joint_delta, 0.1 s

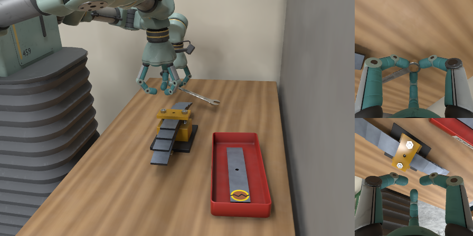R joints 107 5 -109 97 -99 85 -29, 446 43 1012, 0 0 -100, 0 -100 0, 27, tips 0 -22 132, 19 11 132, -18 11 132. L joints 51 65 -58 112 -144 118 156, 400 384 895, -7 3 -100, -89 45 8, 22, tips 0 20 131, 18 -9 130, -14 -9 130. Torso joints 408. Base. Camera 698 -824 1368, -21 87 -44, 98 21 -4

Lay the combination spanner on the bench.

Rt500500500i500500500m500500500 L447530540552514490617485t500493498i480511483m515503489 B500500500
